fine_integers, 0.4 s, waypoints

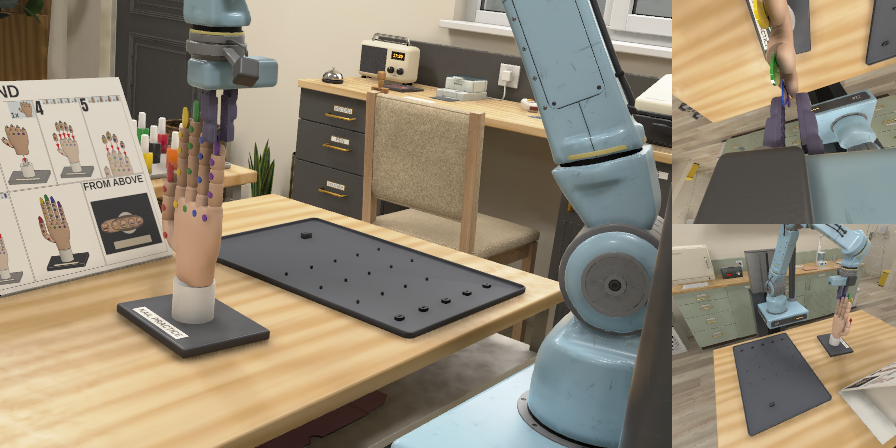R 517 162 267, 0 -3 -100, -16 -99 3, 13. Base. Camera -269 901 466, 60 -75 -27, -76 -64 10
51659,16223,26666,30999,-2569,-37,1300,0,0,0

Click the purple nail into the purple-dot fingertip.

48752,14336,32792,31091,-2420,-28,1300,-1,-5,-1
